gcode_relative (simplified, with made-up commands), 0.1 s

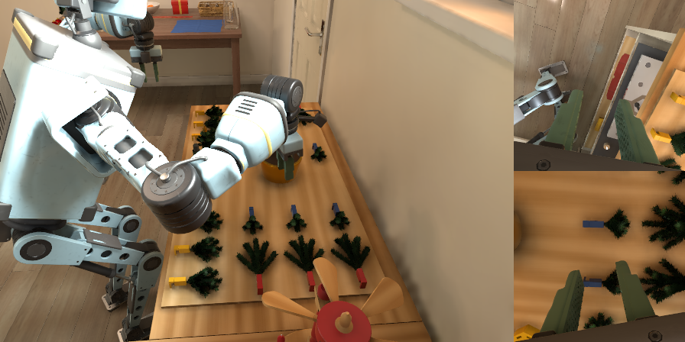R 406 -513 190, 10 -2 -99, -30 -95 -1, 34. L 378 267 175, -1 0 -100, 89 -46 -1, 34. Base. Camera -53 -1013 700, 47 64 -61, 80 -59 0

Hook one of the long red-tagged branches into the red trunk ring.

T1 G91 G1 X1.9 Y-26.7 Z-6.6 A-0.5 B-0.4 C-8.8 S33.7
